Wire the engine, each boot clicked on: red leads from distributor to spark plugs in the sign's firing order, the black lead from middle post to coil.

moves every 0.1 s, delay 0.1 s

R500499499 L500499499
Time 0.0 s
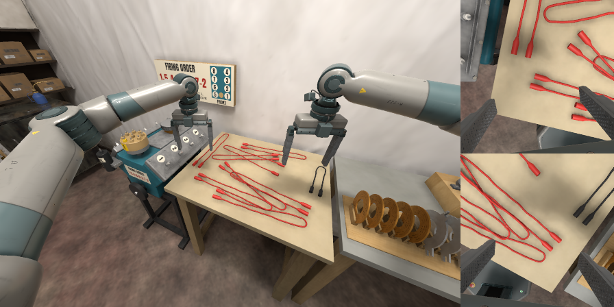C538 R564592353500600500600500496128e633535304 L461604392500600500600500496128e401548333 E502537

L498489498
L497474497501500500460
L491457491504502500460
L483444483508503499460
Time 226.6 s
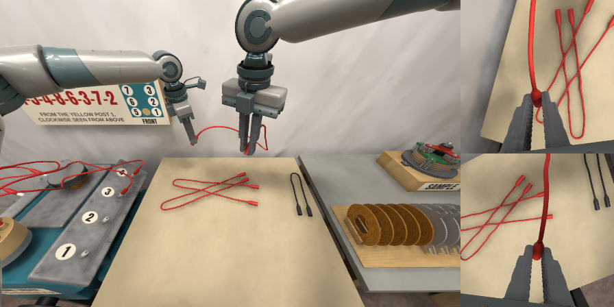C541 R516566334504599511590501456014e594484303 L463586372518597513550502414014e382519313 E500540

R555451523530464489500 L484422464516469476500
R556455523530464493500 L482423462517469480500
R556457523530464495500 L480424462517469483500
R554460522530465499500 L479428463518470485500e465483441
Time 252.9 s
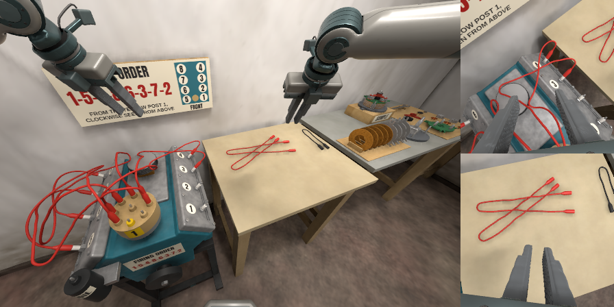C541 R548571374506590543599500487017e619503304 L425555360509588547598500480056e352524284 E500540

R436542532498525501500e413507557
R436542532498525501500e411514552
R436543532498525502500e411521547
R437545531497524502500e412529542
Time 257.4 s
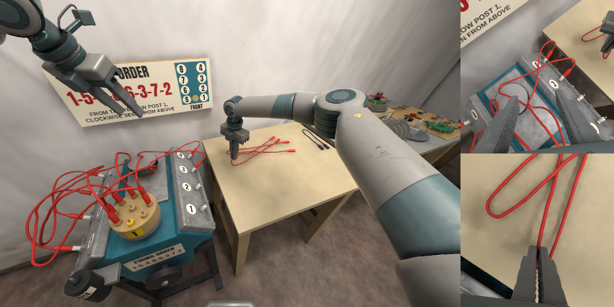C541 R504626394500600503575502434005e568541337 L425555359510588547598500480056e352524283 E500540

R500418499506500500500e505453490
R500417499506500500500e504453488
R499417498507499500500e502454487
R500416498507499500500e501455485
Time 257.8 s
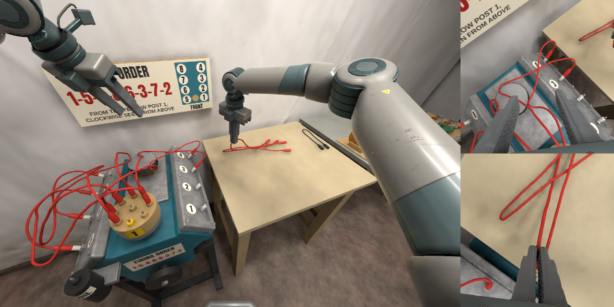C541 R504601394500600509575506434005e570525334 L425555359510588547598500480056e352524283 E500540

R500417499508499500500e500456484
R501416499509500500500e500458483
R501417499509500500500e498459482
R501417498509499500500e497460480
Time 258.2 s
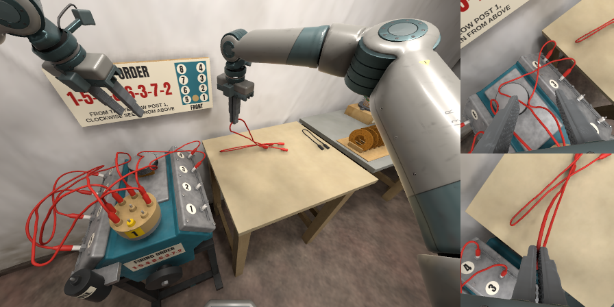C541 R504575394500598519576512436005e571511328 L425555359510588547598500480056e352524283 E500540

R501417498509499500500
R501419498509499500500
R501427499509499500500
R501436499508499500500
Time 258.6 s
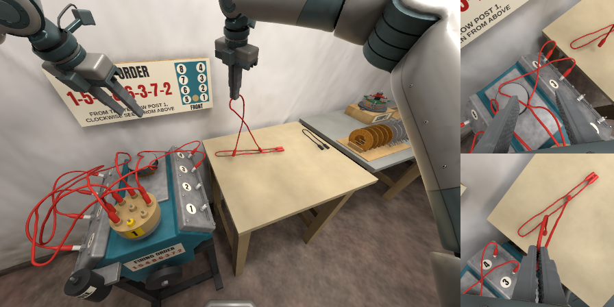C541 R504550394499596528576518438005e570499322 L425555359510588547598500480056e352524284 E500540

R502448499506499500500e491479487
R502458499505499500500
R502473498
hold
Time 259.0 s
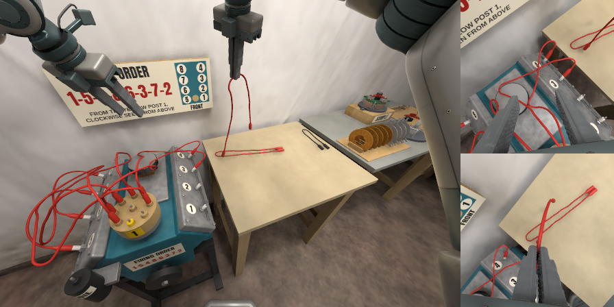C541 R504536394499594533577522440005e568493318 L425555359510588547598500480056e352524284 E500540

hold
R501498499501500500500
hold
hold
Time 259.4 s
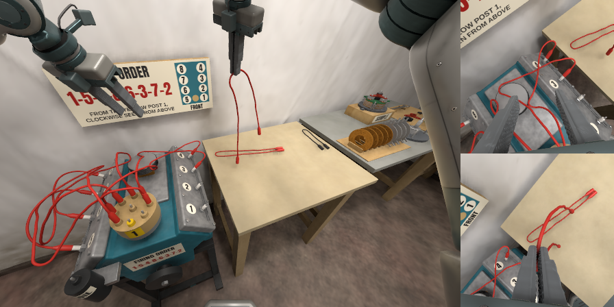C541 R504535394499594534577522440005e568493318 L425555359510588547598500480056e352524284 E500540

hold
hold
hold
hold
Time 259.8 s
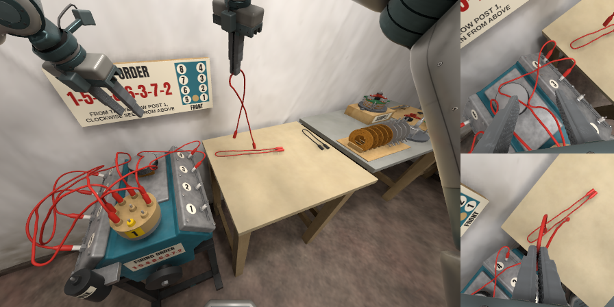C541 R504535394499594534577522440005e568493318 L425555359510588547598500480056e352524284 E500540

hold
hold
hold
hold
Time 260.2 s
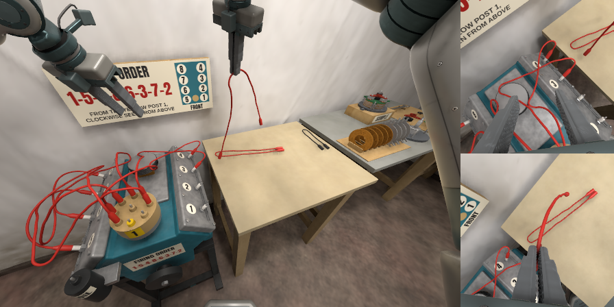C541 R504535394499594534577522440005e568493318 L425555359510588547598500480056e352524284 E500540

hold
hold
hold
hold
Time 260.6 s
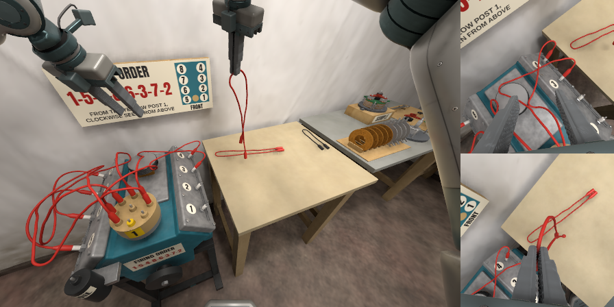C541 R504535394499594534577522440005e568493318 L425555359510588547598500480056e352524284 E500540

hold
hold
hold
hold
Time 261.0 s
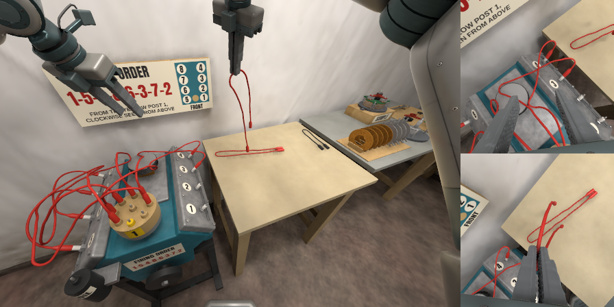C541 R504535394499594534577522440005e568493318 L425555359510588547598500480056e352524284 E500540

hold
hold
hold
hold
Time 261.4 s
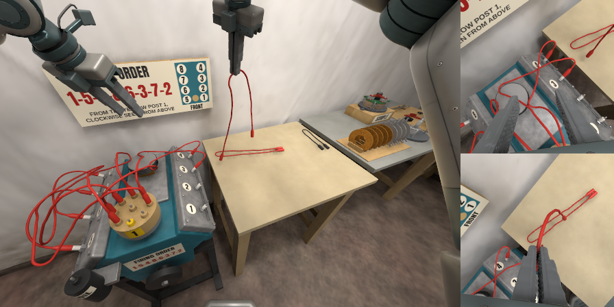C541 R504535394499594534577522440005e568493318 L425555359510588547598500480056e352524284 E500540

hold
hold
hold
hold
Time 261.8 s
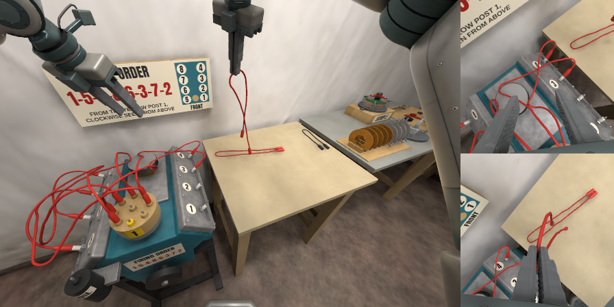C541 R504535394499594534577522440005e568493318 L425555359510588547598500480056e352524284 E500540

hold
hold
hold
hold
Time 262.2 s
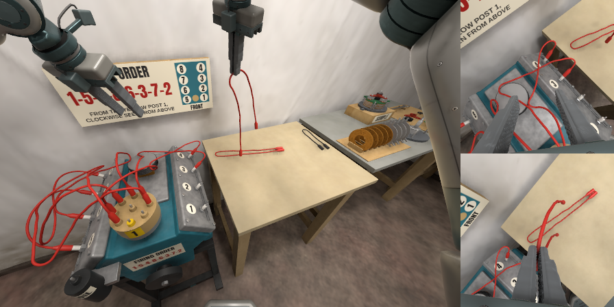C541 R504535394499594534577522440005e568493318 L425555359510588547598500480056e352524284 E500540

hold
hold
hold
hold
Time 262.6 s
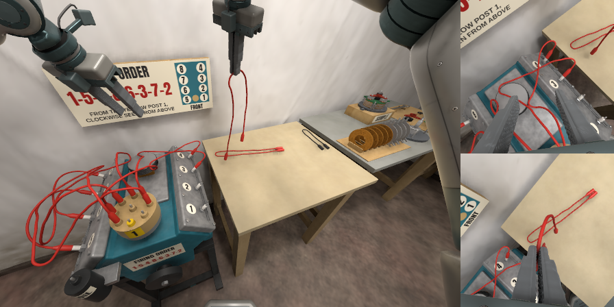C541 R504535394499594534577522440005e568493318 L425555359510588547598500480056e352524284 E500540

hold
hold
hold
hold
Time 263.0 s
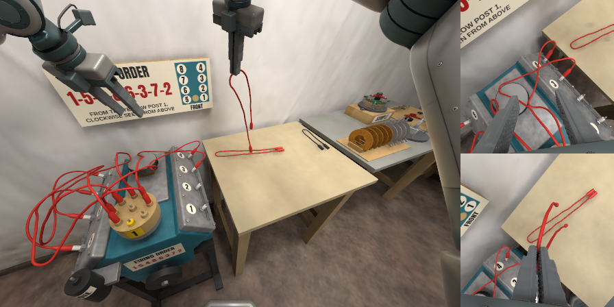C541 R504535394499594534577522440005e568493318 L425555359510588547598500480056e352524284 E500540

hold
R503499497497489499500
R505499495494477498500
R508500493492467496500
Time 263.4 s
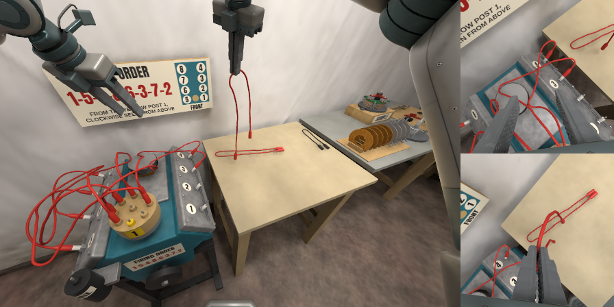C541 R504535394497595532582520447005e569494319 L425555359510588547598500480056e352524284 E500540

R509500493492463495500
R510500492492461494500e496512508
R510500492493461493500e492510507
R510500492493461492500e488509507
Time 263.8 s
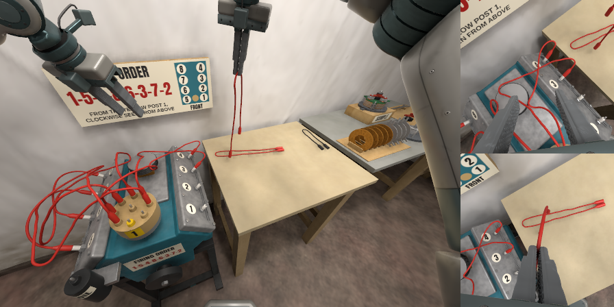C541 R507535392492598521598512482005e569497321 L425555359510588547598500480056e352524284 E500540

R510499492494461492500e486508506
R511499493495461491500
R512500493496460490500
R513500494497460490500
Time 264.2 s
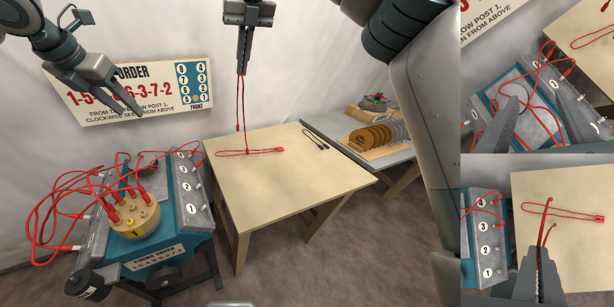C541 R509535390494599512597503524005e566499322 L425555359510588547598500480056e352524284 E500540

R513499494498460489500
R513499495499460489500
R512499495500460489500e496500499
R512499496502460490500e502498499
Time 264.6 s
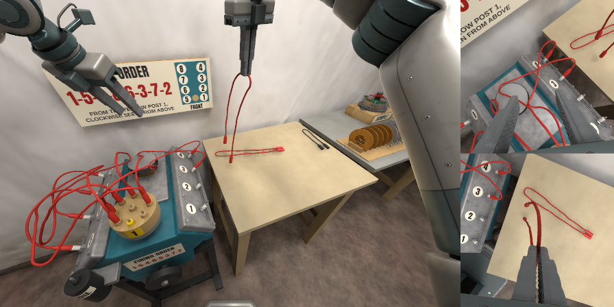C541 R513535389502600509578493562005e564500323 L425555359510588547598500480056e352524284 E500540

R513498496503460490500e508497498
R513498497504459490500e513499498
R512498497505459491500e516500499
R511499498506459491500e521500498
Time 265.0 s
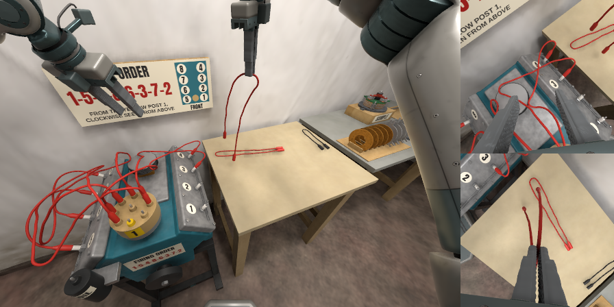C541 R517535388507599515543483589005e568499322 L425555359510588547598500480056e352524284 E500540

R510499498506459492500e525501497
R510498498507459493500
R509498498508459494500
R509498498509459495500
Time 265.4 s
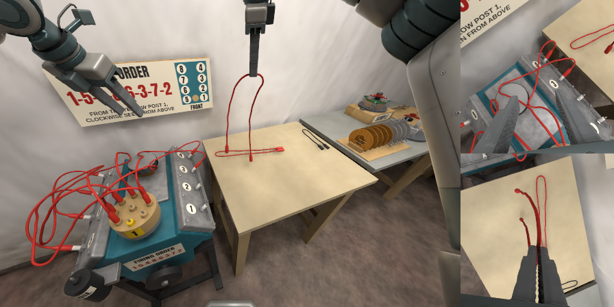C541 R519535388507597525499475597005e577499321 L425555359510588547598500480056e352524284 E500540

R509501498509461496500
R510513497506471497500
R512529494503483499500e532518501
R521545489499493500500
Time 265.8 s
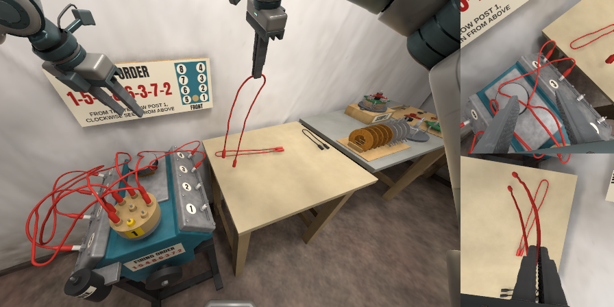C541 R522538388500594534466468588005e589503320 L425555359510588547598500480056e352524284 E500540

R531555484497498500500
R543559478495500500500
R550559473494501501500 L502498499
R555558470493501501500e557534486
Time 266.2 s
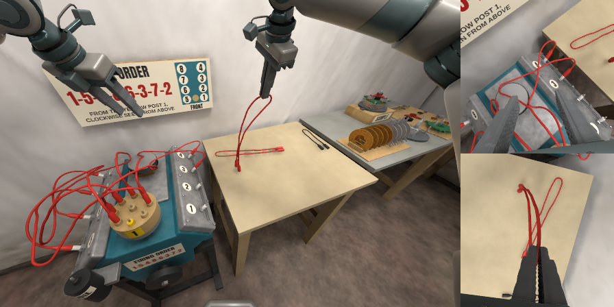C541 R533556383500595531464471589005e604512319 L425555359510588547598500480056e352524284 E500540

R556557469493501501500e556533482
R557556469492500500500
R557556470493500500500
R557557471492500500500
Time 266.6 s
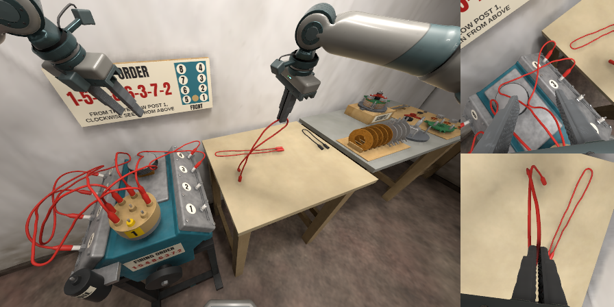C541 R550574374499597524465477591005e621522313 L425555360510588547598500480056e352524284 E500540

R556558472493501499500
R555560473493501499500e542535473
R554560475493501499500e538532472
R553561476492500500500
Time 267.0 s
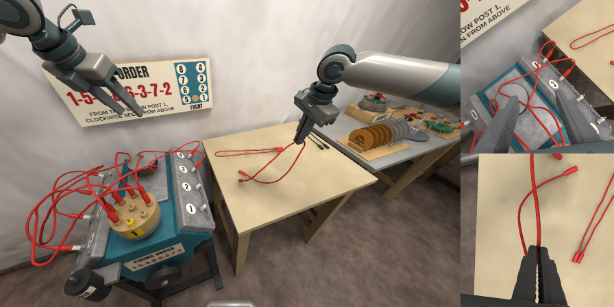C541 R567592366500599517465484592005e635534304 L425555360510588547598500480056e352524284 E500540

R552563478492500500500
R551564479492500500500
R550565481492500500500
R547567481493500500500
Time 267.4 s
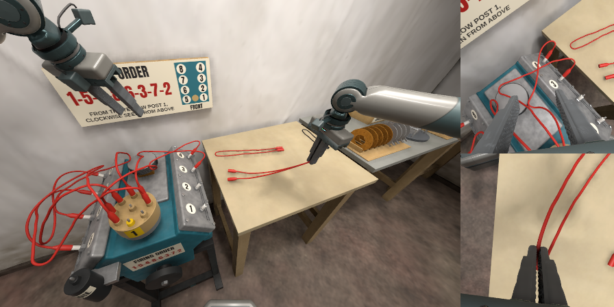C541 R583612360500600508465493594005e645544296 L425555360510588547598500480056e352524284 E500540

R543566483494500500500e516529481
R536562486495500499500e512524485
R528556489e507521491
R519548492498500500500e504518495
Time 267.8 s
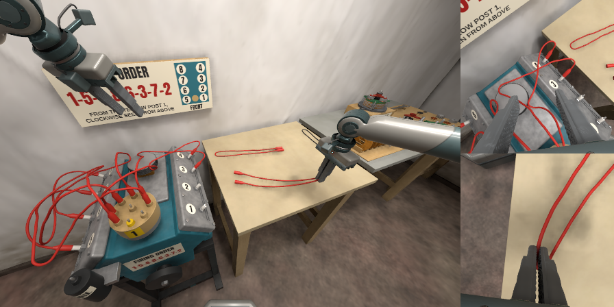C541 R595632355500600501465499594005e649553290 L425555360509588547598500480056e352524284 E500540

R512539494499500500518
R507525496
hold
R501504499
